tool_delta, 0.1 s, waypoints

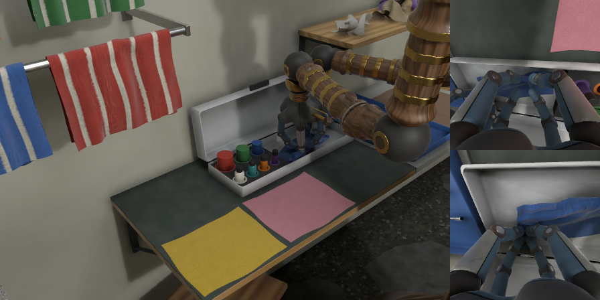R 279 732 1337, -1 98 21, -99 -4 14, 12, tips 0 -15 179, 15 0 179, 0 16 179, -16 0 179. L 214 704 1188, 10 98 16, -14 17 -98, 30, tips 0 25 179, 25 0 179, 0 -25 179, -25 0 179. Base. Camera 1541, -2 52 86, 100 5 0

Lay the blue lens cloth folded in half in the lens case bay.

R500500502500500500501t500499500i507500503m500500500r500500500 L499498494500500499501t500501500i500500500m500500500r500500500 B500500500
